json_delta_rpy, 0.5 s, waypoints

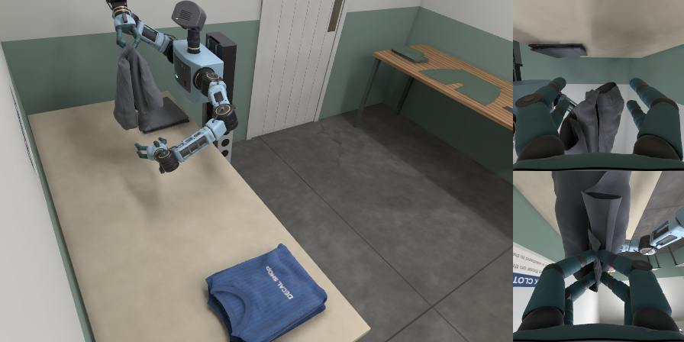R 404 143 529, 4 68 -74, -99 12 6, 0, tips 18 -10 128, 19 6 127, -19 7 128, -19 -8 128. L 431 346 173, 0 -95 -31, 100 0 0, 87, tips 19 51 131, 19 -52 131, -19 -53 131, -19 52 131. Base. Camera 840 1607 1148, -49 -60 -64, -83 55 12

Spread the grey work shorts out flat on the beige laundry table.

{"right": {"position": {"x": 0.4, "y": -0.5, "z": 1.5}, "rotation": {"roll": 0.4, "pitch": -0.2, "yaw": -0.1}, "thumb": {"thumb_x": 0.0, "thumb_y": 24.7, "thumb_z": -15.0}, "index": {"index_x": 0.0, "index_y": -34.6, "index_z": -28.1}, "middle": {"middle_x": 0.0, "middle_y": -35.6, "middle_z": -29.0}, "ring": {"ring_x": 0.0, "ring_y": 37.0, "ring_z": -30.3}}, "left": {"position": {"x": 17.2, "y": -6.6, "z": 2.0}, "rotation": {"roll": 0.0, "pitch": 0.0, "yaw": 0.1}, "grip": 0.63, "thumb": {"thumb_x": 0.0, "thumb_y": -7.8, "thumb_z": 0.0}, "index": {"index_x": 0.0, "index_y": 9.7, "index_z": 0.0}, "middle": {"middle_x": 0.0, "middle_y": 10.0, "middle_z": 0.0}, "ring": {"ring_x": 0.0, "ring_y": -9.8, "ring_z": 0.0}}}
